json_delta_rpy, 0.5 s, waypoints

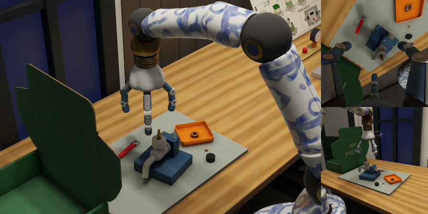R 540 -25 180, -2 0 -100, -100 -7 2, 118, tips 0 -67 147, 58 34 147, -58 33 147. Base. Camera -108 898 957, 46 -69 -56, -84 -55 -1

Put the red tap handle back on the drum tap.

{"arm": {"position": {"x": 60.8, "y": -20.0, "z": -30.0}, "rotation": {"roll": 0.1, "pitch": -0.3, "yaw": 1.1}, "grip": 0.58, "thumb": {"thumb_x": 0.0, "thumb_y": 12.9, "thumb_z": 0.1}, "index": {"index_x": -19.0, "index_y": -11.3, "index_z": 0.0}, "middle": {"middle_x": 19.2, "middle_y": -11.3, "middle_z": 0.0}}}
